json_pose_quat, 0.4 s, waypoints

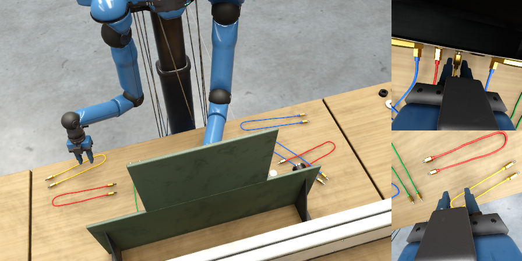R 298 -490 132, 25 -4 -97, -17 -99 0, 37. L 616 11 68, 37 0 -93, 0 -100 0, 22. Base. Camera 1206 -140 1473, -57 10 -82, 24 97 -6
{"right": {"position": [0.298, -0.490, 0.132], "rotation": [0.010, 0.988, -0.086, 0.129], "gripper": 0.037}, "left": {"position": [0.616, 0.011, 0.068], "rotation": [0.001, 0.983, 0.002, 0.186], "gripper": 0.022}, "base": [0.000, 0.000, 0.000]}

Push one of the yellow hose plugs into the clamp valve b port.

{"left": {"position": [0.597, 0.011, 0.063]}}
